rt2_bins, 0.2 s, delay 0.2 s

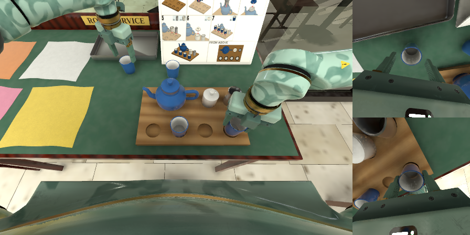R 334 -190 886, -1 -1 -100, -35 -94 1, 57. L 634 211 901, 0 1 -100, -43 -90 -1, 76. Base. Head 0 63. Camera 165 0 1270, 45 0 -89, 0 -100 0

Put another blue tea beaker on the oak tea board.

0 128 128 125 128 128 128 132 128 128 121 128 128 128 78 128 128 128 128 128
